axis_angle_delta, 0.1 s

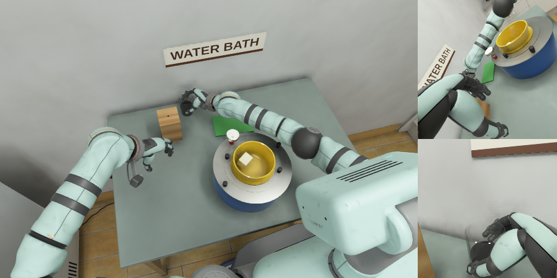R 738 104 48, 18 71 -68, 98 -12 14, 47, tips 13 6 104, 18 65 105, 3 66 105. L 454 257 202, 0 0 -100, -45 89 0, 56, tips 12 -5 105, 18 -73 105, 3 -73 105. Base. Camera 93 252 870, 49 -19 -85, -34 -94 1

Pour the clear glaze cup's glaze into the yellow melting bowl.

right position: 0.0 0.1 1.9; gripper: 3.2; thumb: 0.1 1.1 -0.1; index: -0.1 -0.8 -0.1; middle: 0.0 -0.5 -0.1
left position: 0.0 0.0 0.0; gripper: 5.6; thumb: 0.0 0.0 0.0; index: 0.0 0.0 0.0; middle: 0.0 0.0 0.0
base: 0.0 0.0 0.0
